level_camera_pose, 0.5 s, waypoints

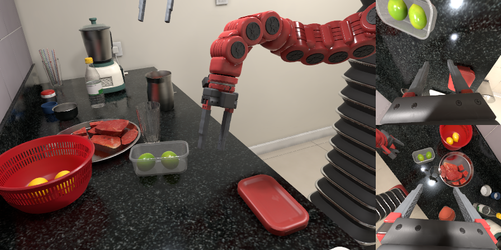R -110 82 948, -20 90 -38, -93 -6 35, 80. L 37 361 624, -22 93 -31, 85 34 41, 48. Camera 462, -3 44 90, 100 6 0
R472521487480590462407494535080 L509590406478593469585534541048

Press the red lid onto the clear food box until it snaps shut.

R473521487479590462407494535080 L541597387509592462593506536041
